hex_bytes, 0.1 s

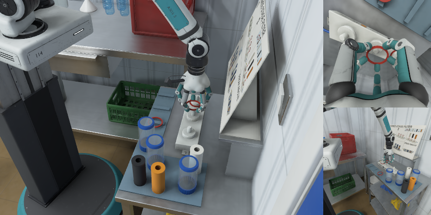R 115 708 852, 0 100 0, 67 0 75, 55, tips 0 -34 146, 33 -11 146, 21 29 146, -21 29 146, -33 -11 146. Base. Camera 807, 0 65 76, 100 1 0

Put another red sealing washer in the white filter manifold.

7FA800893800800800BF6800800800800800800800800800800800800800800800800800800
